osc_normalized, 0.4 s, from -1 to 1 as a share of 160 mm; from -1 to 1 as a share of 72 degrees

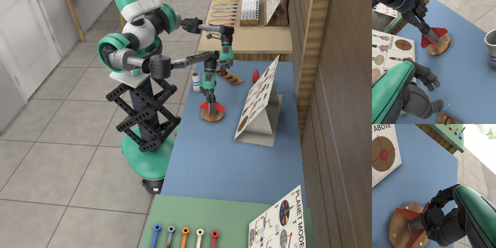R 493 -36 117, 2 0 -100, 23 -97 0, 33, tips 9 23 124, 25 69 125, 7 71 125, -10 43 56, -22 42 51. L 439 226 120, 0 0 -100, -35 94 0, 23, tips 15 -28 124, 24 -66 125, 6 -66 125, -10 -40 66, -22 -39 60. Base. Camera 1162 -1250 1193, -43 61 -67, 86 50 -10

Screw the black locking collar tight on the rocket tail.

[-0.003, 0.003, -0.001, 0.001, -0.003, 0.047, 0.63, 0.022, 0.002, -0.001, -0.004, -0.006, 0.000, 0.000, -0.007, -0.004, 0.000, 0.000, 0.000, 0.000, 0.000, 0.000, 0.000, 0.000, 0.000, 0.000, 0.000, 0.000, 0.52, 0.000, 0.000, 0.000, 0.000, 0.000, 0.000, 0.000, 0.000, 0.000, 0.000, 0.000, 0.000, 0.000, 0.000, 0.000, 0.000, 0.000, 0.000]
